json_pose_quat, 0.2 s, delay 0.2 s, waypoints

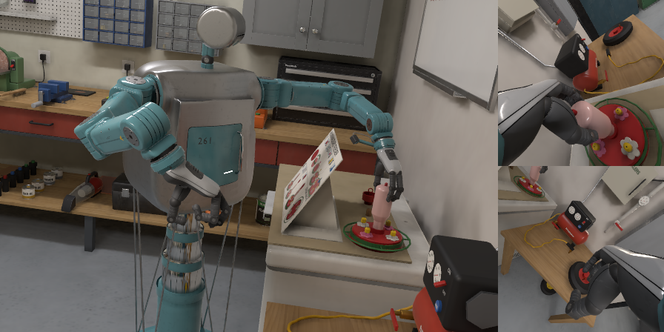R 601 -379 261, 0 0 -100, 61 79 0, 26, tips 16 18 107, 16 75 108, 6 44 74. L 478 401 170, 0 0 -100, -97 26 0, 52, tips 16 -11 125, 24 -78 126, 6 -78 126. Base. Camera 1360 -918 682, -72 62 -29, 62 77 10
{"right": {"position": [0.601, -0.379, 0.261], "rotation": [0.001, 0.325, 0.946, 0.001], "gripper": 0.026, "thumb": [0.016, 0.018, 0.107], "index": [0.016, 0.075, 0.108], "middle": [0.006, 0.044, 0.074]}, "left": {"position": [0.478, 0.401, 0.170], "rotation": [0.002, 0.608, -0.794, 0.001], "gripper": 0.052, "thumb": [0.016, -0.011, 0.125], "index": [0.024, -0.078, 0.126], "middle": [0.006, -0.078, 0.126]}, "base": [0.000, 0.000, 0.000]}

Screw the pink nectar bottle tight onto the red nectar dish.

{"right": {"position": [0.601, -0.379, 0.260], "rotation": [-0.001, 0.326, 0.945, 0.000], "thumb": [0.017, 0.019, 0.107], "middle": [0.007, 0.044, 0.074]}, "left": {"position": [0.477, 0.401, 0.166], "rotation": [0.002, 0.484, -0.875, -0.003], "gripper": 0.035, "thumb": [0.015, -0.024, 0.123], "index": [0.023, -0.074, 0.125], "middle": [0.006, -0.073, 0.124]}}
